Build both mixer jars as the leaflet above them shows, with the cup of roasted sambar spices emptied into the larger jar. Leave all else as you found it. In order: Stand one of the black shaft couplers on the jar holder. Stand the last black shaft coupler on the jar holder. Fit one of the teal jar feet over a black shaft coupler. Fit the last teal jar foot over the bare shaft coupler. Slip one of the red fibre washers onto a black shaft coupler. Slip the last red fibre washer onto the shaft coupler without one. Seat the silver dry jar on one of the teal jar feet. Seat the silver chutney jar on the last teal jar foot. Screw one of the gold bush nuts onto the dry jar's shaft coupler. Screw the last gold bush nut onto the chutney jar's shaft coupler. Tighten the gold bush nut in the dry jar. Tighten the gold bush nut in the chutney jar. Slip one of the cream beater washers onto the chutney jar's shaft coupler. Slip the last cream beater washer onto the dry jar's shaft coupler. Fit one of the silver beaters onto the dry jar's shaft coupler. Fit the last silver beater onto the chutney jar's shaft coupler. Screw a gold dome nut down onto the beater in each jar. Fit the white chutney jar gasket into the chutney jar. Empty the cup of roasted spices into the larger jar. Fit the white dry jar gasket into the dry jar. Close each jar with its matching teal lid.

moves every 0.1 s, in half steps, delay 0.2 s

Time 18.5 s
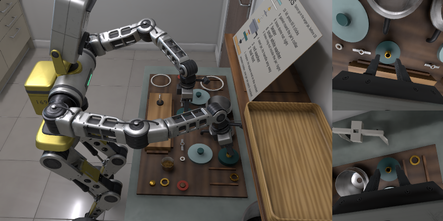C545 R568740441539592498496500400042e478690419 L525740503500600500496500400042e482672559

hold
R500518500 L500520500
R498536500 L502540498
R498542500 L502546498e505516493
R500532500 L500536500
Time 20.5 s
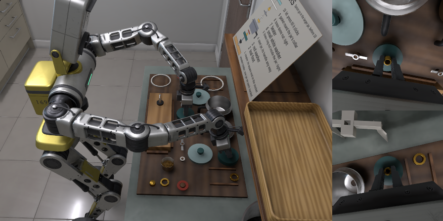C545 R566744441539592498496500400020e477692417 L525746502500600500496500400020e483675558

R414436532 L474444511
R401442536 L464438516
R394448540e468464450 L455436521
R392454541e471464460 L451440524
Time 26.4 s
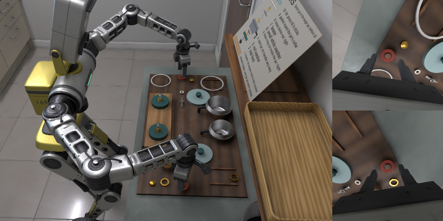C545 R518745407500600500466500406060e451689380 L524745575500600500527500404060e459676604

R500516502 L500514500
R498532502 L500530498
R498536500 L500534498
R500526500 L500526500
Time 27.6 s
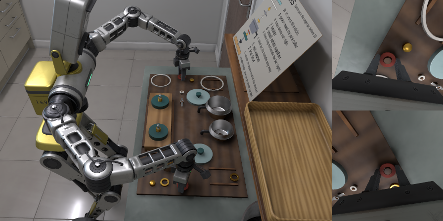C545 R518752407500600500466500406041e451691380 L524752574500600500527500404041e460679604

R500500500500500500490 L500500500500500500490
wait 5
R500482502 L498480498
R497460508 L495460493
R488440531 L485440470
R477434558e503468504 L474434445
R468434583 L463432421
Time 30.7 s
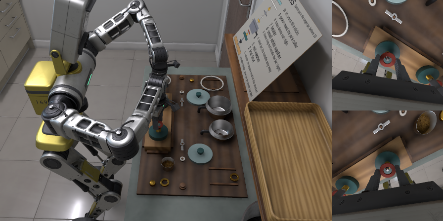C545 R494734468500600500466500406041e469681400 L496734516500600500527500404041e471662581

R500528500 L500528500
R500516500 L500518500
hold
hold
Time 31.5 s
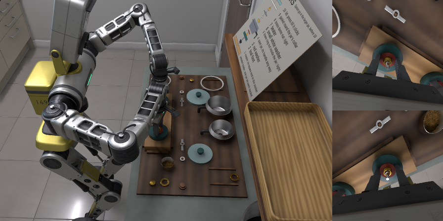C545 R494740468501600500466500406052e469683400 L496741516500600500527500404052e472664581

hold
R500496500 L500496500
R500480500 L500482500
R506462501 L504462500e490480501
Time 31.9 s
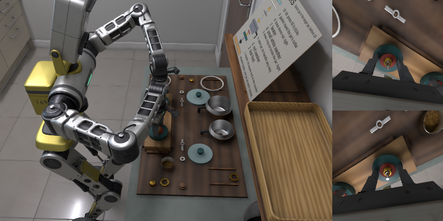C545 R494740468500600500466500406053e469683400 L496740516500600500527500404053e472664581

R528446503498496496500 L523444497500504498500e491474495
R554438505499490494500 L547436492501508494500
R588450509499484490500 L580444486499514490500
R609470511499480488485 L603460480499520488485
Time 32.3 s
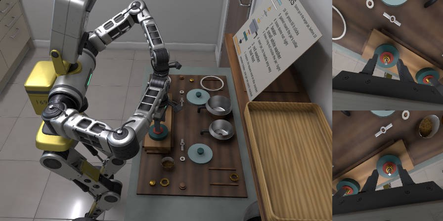C545 R502728468504600499471500404053e469678402 L503728515503600500523499403053e471660580

R623488513498480486500 L618480478502522486500
R624502511498480486500 L619494478502522486500e527516441
R618518510496480485500 L613508479502522486500
R608530509495480487500 L605520481504520486500
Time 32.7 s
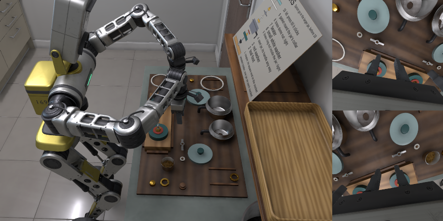C545 R527726471513599499485501401038e475678413 L527724510512599499507498400038e476662570

R586540508497484490500 L583534484503516488500
R562546505499490492500 L558542489501512490500
R534542502499494494500 L531540496
R514534502 L512532497
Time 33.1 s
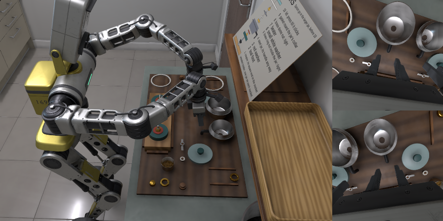C545 R542733472518598499495500400038e478683425 L542730508519598499497500400038e481670559

R502518500 L502518498
R500508500
hold
hold
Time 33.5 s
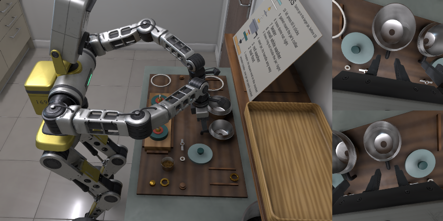C545 R544738473520598499496500400038e479685425 L543734507520598499497500400038e482672559

R500518500 L500522500
R500538500500498500500 L502544500
R500552498 L502560500
R500552500 L502560498
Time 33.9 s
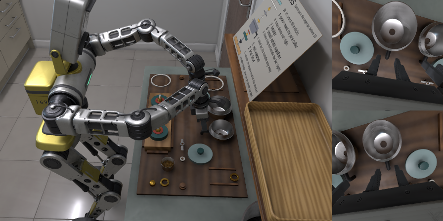C545 R544742473520598499496500400038e479687425 L543739507520598499497500400038e482674559

R500542500 L498552500
R500530500 L500536500
R500516500 L500518500
hold
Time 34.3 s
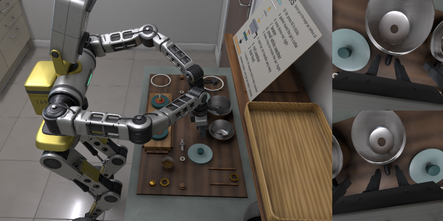C545 R544751472520598499497500400038e479691425 L543750507520598499497500400038e483679558

hold
R500500500500500500462 L500498500500500500462
hold
L500500500
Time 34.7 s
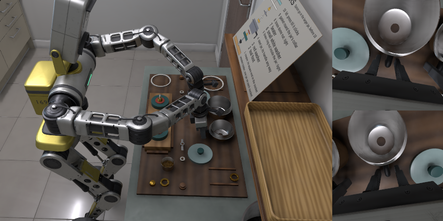C545 R544752472520598499497500400013e479692425 L543750507520598499497500400014e483680558

hold
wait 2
R494478499 L496478502
R484454500500502500500 L484454502500498500500
R456432501500504498500 L456432501500494498500e485444526
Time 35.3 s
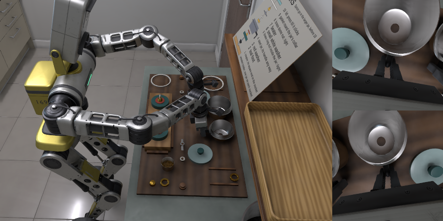C545 R543751472519598499497500400013e479691425 L543749507519598499497500400014e483679558

R425424503500508498500 L425424501500490498500e475430539
R401424500500510500500e477448443 L405426505500486500500e468428547
R389432501500512500500 L393432505500484500500
R383440502500512500500 L384440506500484500500
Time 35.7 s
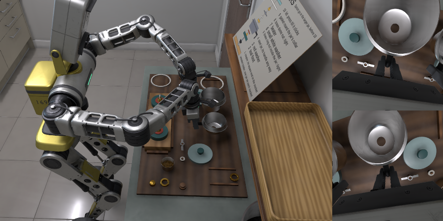C545 R530736473520598498492500400013e476682415 L529735508520598501503500400014e479666566

R381446502500512502500 L380444506500484500500
R377450501500512502500 L378450505500484500500e460448529
R375458503500512502500 L376456505500482500500e459448521
R377466503500514500500 L377466503500482500500e462454514
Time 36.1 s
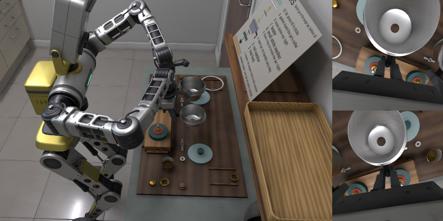C545 R505724473520598496483500401013e471674406 L504723509520598503515500401014e470654574

R383478502500514500500 L383478504500484500500e467462508
R401502500500510502500 L403502504500486502500e478474499
R427524501500506502500 L429522503500490502500
R462534501 L462534501
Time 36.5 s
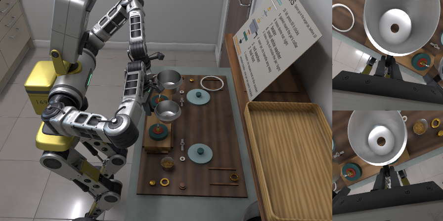C545 R479721473519598495474500403013e468669404 L479720510519598505528500404014e463646576

R486532500500502500500 L488532501
R498520500 L498520500
hold
hold
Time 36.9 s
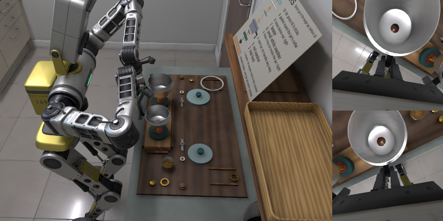C545 R475726473519598494473500404013e469671404 L476725510518598505529500404014e465647575

hold
R500518500 L500518500
R498536500e504510502 L500536500
R498540502 L500540500
R500532500500500500500 L500534498
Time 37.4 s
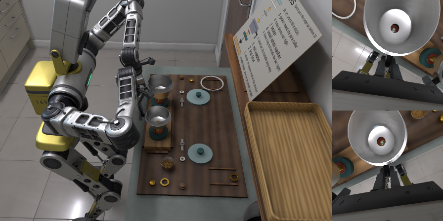C545 R475730473519598494473500404013e469673404 L475729510518598505529500404014e466649574

R500528500 L500528500
R500524500 L500524500
R498514500 L500512500e501498490
L500504500
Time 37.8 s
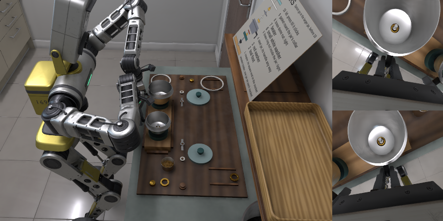C545 R475736473519598494473500404013e470676404 L476735509518598505529500404014e469651572

R500500500
hold
R500500500500500500518
hold
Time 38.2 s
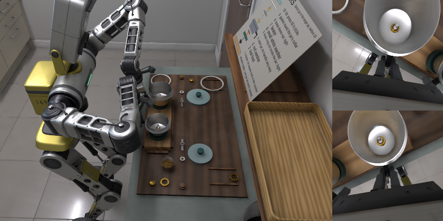C545 R475737473519598494472500404013e470676405 L476736509519598505529500404014e469650571

hold
hold
R500496500
R500480500
R500458498
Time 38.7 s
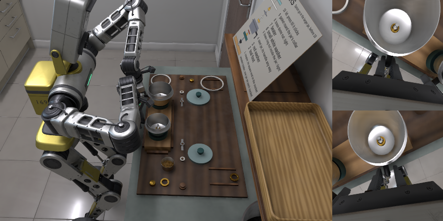C545 R475737473519598494473500404031e470676404 L476736509519598505529500404014e469650571

R505434491
R511420477500500502500
R523436442501500506500
R537464408503498508518
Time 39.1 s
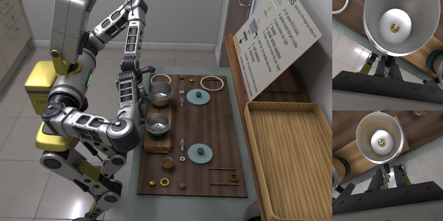C545 R476727472519598495473500404031e467671402 L476736510519598505529500404014e469651571

R546490387503498510500
R546506385501498510500e433530423
R546518387501498510500e437530438
R546526389501498508500e442532449
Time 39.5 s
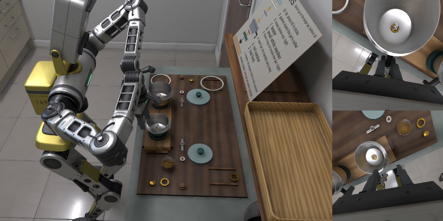C545 R484720452512599497474500404049e454676384 L475736509519598505529500404014e469650571

R543536390501498508500e450532460
R543544394501498508500
R540554402501498508500
R535564414501498506500
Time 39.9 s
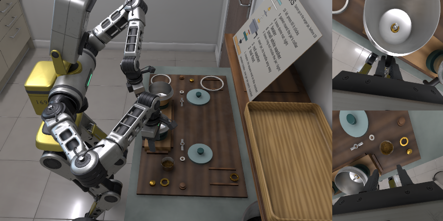C545 R493726429505600498475500403049e443682375 L475736509518598505529500404014e469650571

R526566437502498504500
R517564462
R508552481500500502500
R503536494
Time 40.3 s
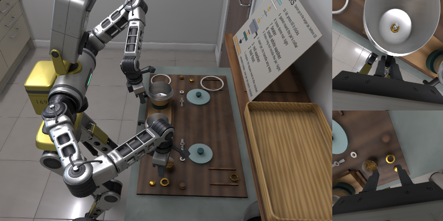C545 R500739412500600500476500403049e440688373 L476736509519598505529500404014e469650571

R502518500
R500506502
hold
hold
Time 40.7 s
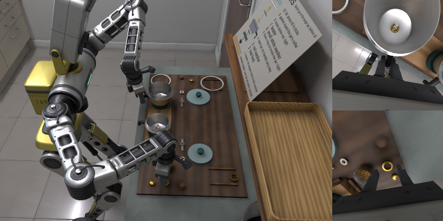C545 R501746411500600500476500403049e440690373 L476736509519598505529500404014e469650571

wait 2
R500518500
R500534500
R498538500
R498530500
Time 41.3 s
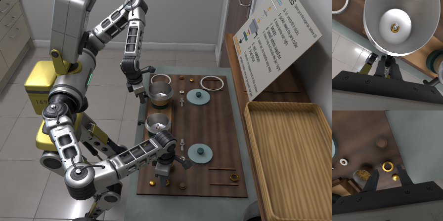C545 R501748411500600500476500403049e440691373 L475736510519598505529500404014e469650571

R500518500
hold
hold
R500498500500500500460
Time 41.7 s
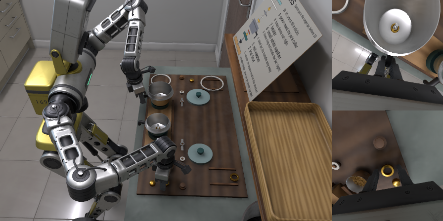C545 R501754411500600500476500403049e440692373 L476736509519598505529500404014e469650571

R500500500500500500460
R500500500500500500460
R500500500500500500490
R500500500500500500490
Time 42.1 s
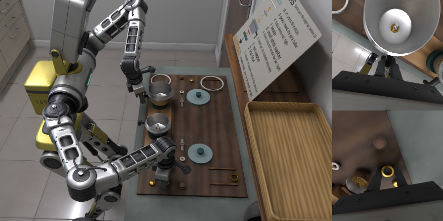C545 R501754411500600500476500403034e440692373 L476736510519598505529500404014e469650571

R500500500500500500490
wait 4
L500500500500500500518
hold
hold
hold
R500488502 L500494500
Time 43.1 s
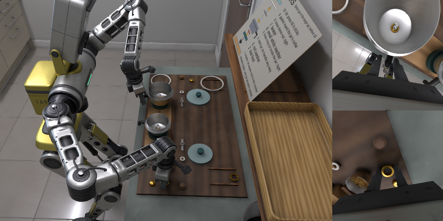C545 R501754411500600500476500403034e440692373 L476736509519598505529500404032e469650571

R500466504 L500482500
R500440518e505476505 L500466500
R497418542e517468510 L500452500
R498410568e536466522 L500440502
R497416590e548468532 L502428504
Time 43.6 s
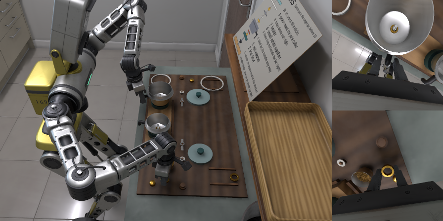C545 R500742415500600500476500403034e442688374 L475730509519598505529500404032e466648573

R495430606e555464541 L503430523500500502500
R494440614 L510448552499500506500
R496450618 L513470574499498508500
R495458622 L514486584497498508500
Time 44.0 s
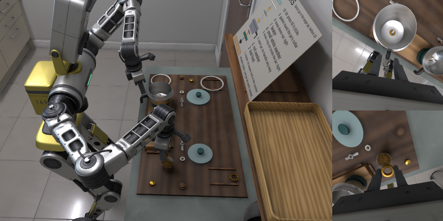C545 R500728433500600500476500403034e453680382 L476717513518598505529500404032e460646582

R495464624 L514498586499500508538e462538584
R495468626 L515506589499500508500e459540576
R495476626 L516508587499500508500e457544569
R495482628 L514510586499500508500e456550563
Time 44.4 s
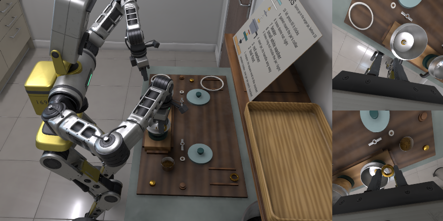C545 R498719460500600499476499403034e467674399 L479714531512599503529500404056e452654600

R495488628 L514512586499500508500e457550555
R495494628 L514512582499500508500e458548549
R495504626 L513512576499500508500e461542540
R495516622 L510512566499500506500
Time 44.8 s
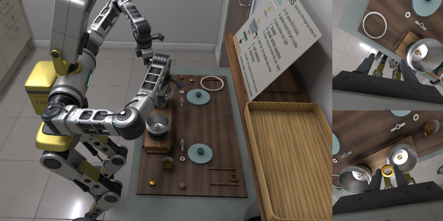C545 R497715487500600500476499403034e475670422 L482717549506600502529500404070e442665612

R495528604 L509510556500500504500
R497542578 L509510545500500504500
R498546548 L506508535
R501542522 L505506525500500502500
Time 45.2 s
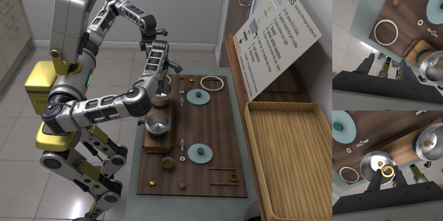C545 R495719511500600499476499403034e478672443 L484719563502600500529500404070e436672617

R501528506 L502502514
L501502506
hold
hold
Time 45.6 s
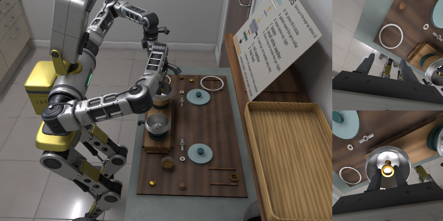C545 R495727516500600500476500403034e478675446 L485720567500600500529500404070e434674618

hold
R500516498
R500532498
R500540498
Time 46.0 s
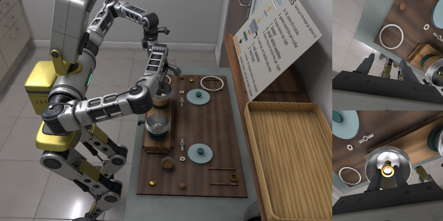C545 R496728515500600500476500403034e478675445 L485720567500600500529500404070e434674618

R500536500
R500530500
R500520500
R500510500
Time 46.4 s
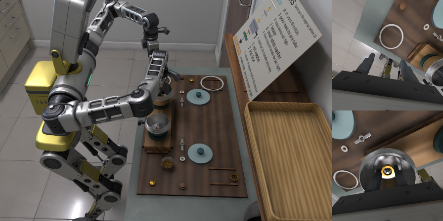C545 R496736515500600500476500403034e479679445 L485720567500600500529500404070e434674618

hold
hold
R500500500500500500510
R500500500500500500508
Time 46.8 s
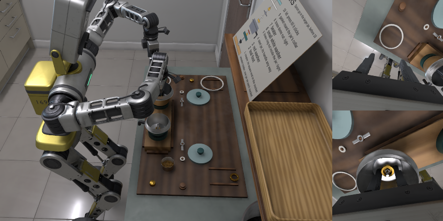C545 R496737515500600500476500403035e479680445 L485720567500600500529500404070e435674618

hold
hold
R500496500 L500498498500496500500
R500480500 L501498490500478500500
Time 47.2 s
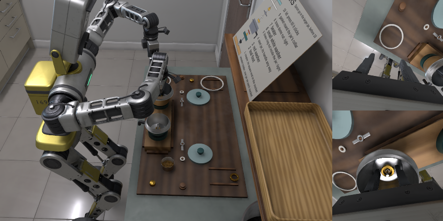C545 R496737515500600500476500403042e479680445 L485720567500600500529500404070e435674618

R502458498 L504496482500456500500
R507430493498502500500 L506496470500428500500e520472482
R514410482496504498500 L509494461500406500500e525464479
R531410457493508493500 L510492455500392500500e529462473
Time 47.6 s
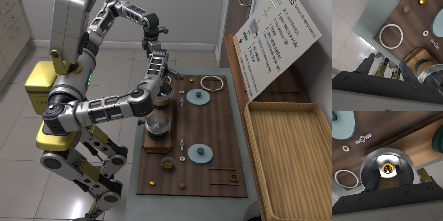C545 R496729515500600499476499403042e478676445 L485720564500600500557500418070e437671617

R551422430489512491500 L510494453500386500472e530464471
R565448411487516488500 L510494451500384500500e528462469
R573470400486518486500 L510494451500384500500e526462467
R577490395486518484500 L510494451498384500500e524462465
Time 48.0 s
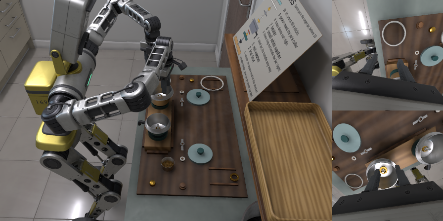C545 R506713502506600493468495406042e476667439 L488718554500600501599500485042e443663610

R579504395486518484508 L510494451498384498500e523462462
R577514395486518482500 L510496453500382498500e523460458
R577520397486518482500 L510498453500382500500e522460454
R577524397486518482500 L510498453500384500500e518460452
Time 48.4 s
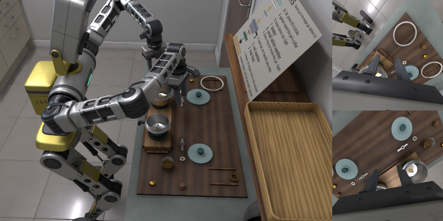C545 R523712479516597481454490412050e475666429 L490717543500600500577500564042e449655602

R575528398488518482500 L510498453500384500500e516460450
R575532400488516480500 L510500453500384500500e512460447
R575536400488516480500 L510502451500384500500e518474452
R572540402490516481500 L510504451500384500500e520480454
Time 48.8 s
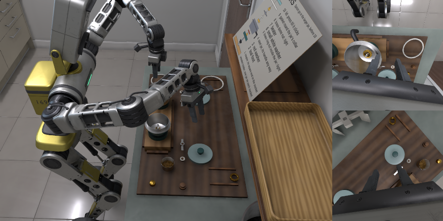C545 R541719455526591468440490420050e475669422 L492717532500600501492499600042e453646591

R572544402490516481500 L510506451498382500500
R572546404490514479500 L508510453500382500500
R570550406490514479500 L508516455500386500500
R567554411492514481500 L509534459500400498500e524498455
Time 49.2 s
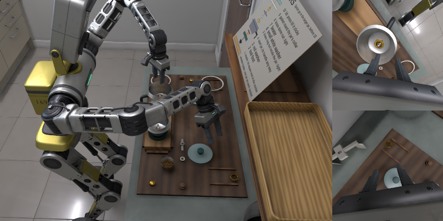C545 R554727437533585460432493427050e476676419 L494718523499600500426500567042e456641580

R560556421492512483500 L508552467500418498500e536522472
R550554438494508485500 L504566480500450500500e537528480
R538550454495506487500 L501566494e528522485
R523542475497504492500 L498552500
